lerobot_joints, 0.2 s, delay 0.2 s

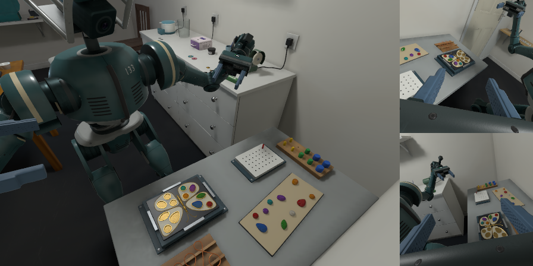R joints 46 49 5 107 -52 88 -24, 389 -228 1127, 11 97 -19, 99 -12 -6, 110. L joints -3 56 47 123 -52 85 -22, 323 297 1044, 37 -87 -32, -89 -43 15, 69. Torso joints 266. Base. Camera 727 -182 1339, -57 51 -64, 67 74 0
{"right_j1.pos": 45.5, "right_j2.pos": 49.1, "right_j3.pos": 5.3, "right_j4.pos": 106.8, "right_j5.pos": -52.4, "right_j6.pos": 87.6, "right_j7.pos": -24.3, "right_grip.pos": 100, "left_j1.pos": -3.4, "left_j2.pos": 56.4, "left_j3.pos": 47.0, "left_j4.pos": 123.3, "left_j5.pos": -51.7, "left_j6.pos": 85.5, "left_j7.pos": -22.3, "left_grip.pos": 63, "t1.pos": 265.6, "forward.pos": 0.0, "left.pos": 0.0, "turn_left.pos": 0.0}

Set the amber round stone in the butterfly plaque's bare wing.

{"right_j1.pos": 45.5, "right_j2.pos": 49.1, "right_j3.pos": 5.3, "right_j4.pos": 106.8, "right_j5.pos": -52.4, "right_j6.pos": 87.6, "right_j7.pos": -24.3, "right_grip.pos": 100, "left_j1.pos": 3.7, "left_j2.pos": 67.1, "left_j3.pos": 24.6, "left_j4.pos": 116.1, "left_j5.pos": -62.0, "left_j6.pos": 70.5, "left_j7.pos": -27.7, "left_grip.pos": 22, "t1.pos": 265.6, "forward.pos": -0.2, "left.pos": 0.0, "turn_left.pos": 0.0}
